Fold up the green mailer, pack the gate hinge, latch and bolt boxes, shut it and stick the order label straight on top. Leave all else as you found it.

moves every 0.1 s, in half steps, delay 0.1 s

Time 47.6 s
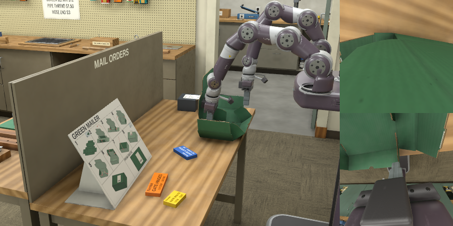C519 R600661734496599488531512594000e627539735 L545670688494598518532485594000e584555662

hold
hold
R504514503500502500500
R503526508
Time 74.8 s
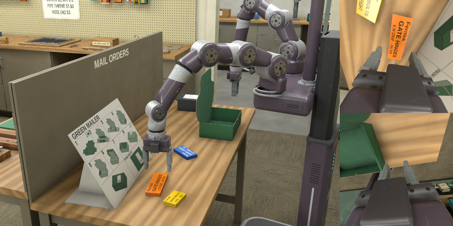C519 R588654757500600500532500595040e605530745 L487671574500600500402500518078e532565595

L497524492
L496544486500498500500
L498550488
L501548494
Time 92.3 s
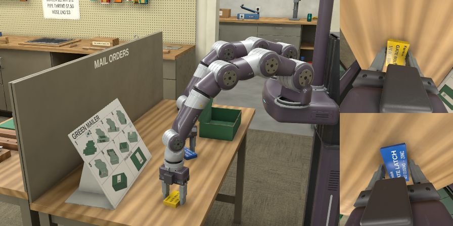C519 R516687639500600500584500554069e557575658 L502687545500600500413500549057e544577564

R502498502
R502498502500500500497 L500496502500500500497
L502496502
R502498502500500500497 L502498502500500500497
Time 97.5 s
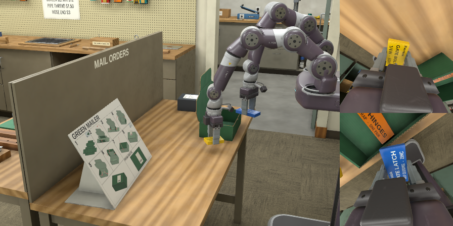C519 R597660701500600500568500573056e623538708 L547676649500600500472500596050e583558644

hold
hold
R473500536500484500500 L513484541500514500500
R445500572500468500500 L527468579500530500500
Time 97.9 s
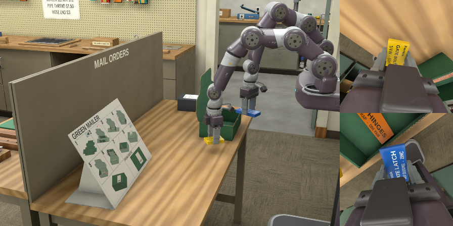C519 R596660701500600500567500574056e623538708 L547675650500600500474500596050e583558644

R433502588500464500500 L530452591500534500500
R433502586500464502500 L527442585500532500500
R432502584500464502500 L526434577500530500500
R439500575502466502500 L526434573500528500500
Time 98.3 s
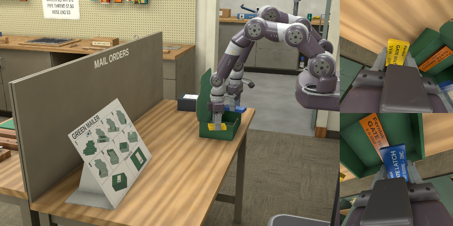C519 R580662720501600499544501590056e617543720 L553665670500600500498500600050e590551655

R464498547502478502500 L525450579500530500500
R490498515 L525474585502532498500
L527510585502534498500
L526538577500530500500
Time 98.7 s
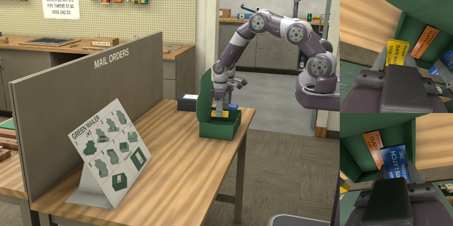C519 R574662728500600500532500595056e614548726 L558657688500600500521500598050e597545664

L517532548500518500500
L506510515
hold
R502496498
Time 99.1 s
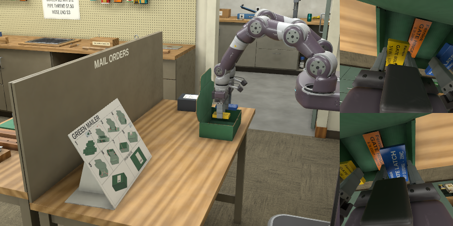C519 R573662728500600500532500595056e614548726 L561662696500600499532501595050e597551672

hold
hold
hold
L500498498
hold
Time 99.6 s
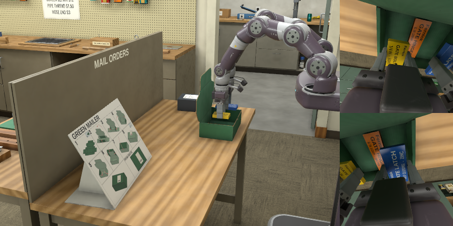C519 R573662728500600500532500595056e614548726 L561662696500600500532500595050e597551671

hold
hold
R491518505 L492518503
R481542509 L481540507502500502500
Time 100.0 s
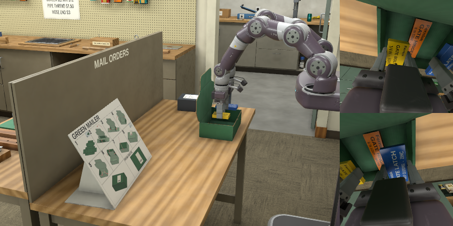C519 R573662728500600500532500595056e614548726 L560663696500600500532500595050e597551671

R485558506 L485556506
R496562503 L496562503
R504566499 L502566500
R504564497 L504562497
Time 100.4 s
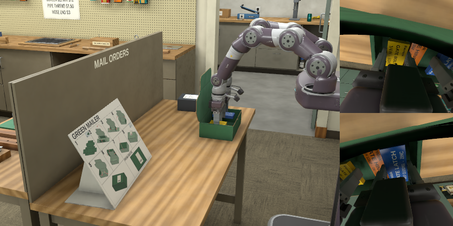C519 R570676729501600500532500595056e610559727 L557676697500600500532500595050e593561673

R504550497 L504550497
R502532500 L502534500
R502516500 L502516500
hold
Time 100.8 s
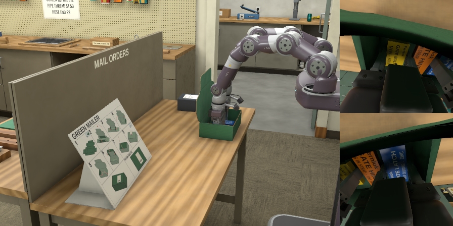C519 R570686729500600500532500595056e607569727 L558686697500600500532500595050e591571675

hold
R502502500500500500508 L502500500500500500508
hold
R502500500
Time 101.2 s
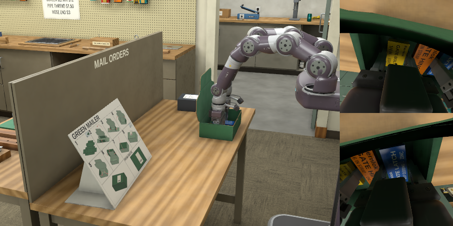C519 R571687729500600500532500595064e607569727 L558687697500600500532500595058e591572675

hold
R502486498 L502486500
R502466498 L502466500
R502444500 L502444498
